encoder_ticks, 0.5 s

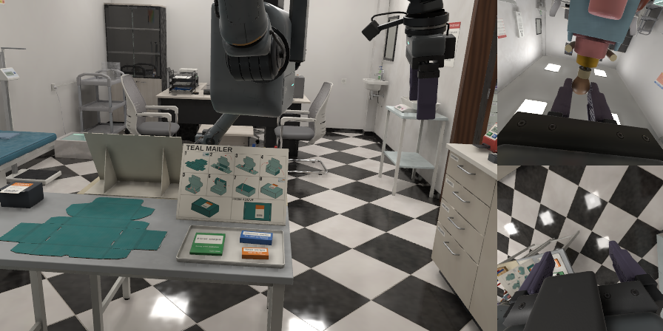R joints 5 126 14 124 -66 42 140, 374 -359 581, 12 19 -97, 2 -98 -19, 94. L joints -47 50 -76 40 -7 -79 -137, -385 787 229, -14 98 11, -99 -14 -1, 28. Torso joints 622. Base. Camera 240 -1185 681, -20 94 -28, 97 22 4
2101,3476,2204,3455,1298,2526,3638,94,1517,2614,1187,2498,1966,1146,486,28,622,0,0,2048

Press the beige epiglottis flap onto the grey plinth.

2100,3476,2204,3455,1298,2526,3639,94,1526,2599,1181,2467,1968,1161,482,40,622,0,0,2048
